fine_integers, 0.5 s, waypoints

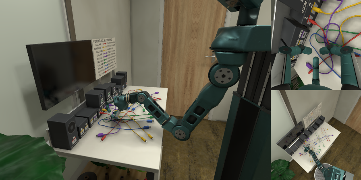R 576 -252 70, 60 -20 -78, -73 26 -63, 24, tips 0 -20 137, 18 10 136, -18 10 136. Base. Camera 465 579 535, -4 -94 -35, -100 5 -1
57620,-25218,6973,-15272,21555,-7585,2395,0,-2027,13679,1754,1013,13627,-1758,1015,13640,0,0,0

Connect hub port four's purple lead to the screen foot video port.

57262,-19281,6596,-18629,20341,-5509,2030,0,-1888,13659,1629,983,13601,-1618,976,13613,-1,0,1
